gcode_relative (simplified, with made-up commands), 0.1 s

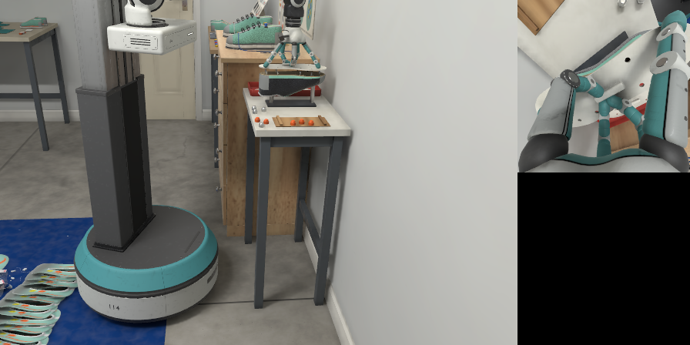R 538 278 976, 2 -6 -100, -34 94 -6, 10, tips 0 -14 133, 105 -35 136, 6 11 133, -6 11 132, -102 -33 138. Camera 830 -1531 1379, -20 88 -43, 97 23 3

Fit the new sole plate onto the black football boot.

G91 G1 X-0.2 Y0.1 Z-1.1 A0.0 B0.0 C0.0 S0.0
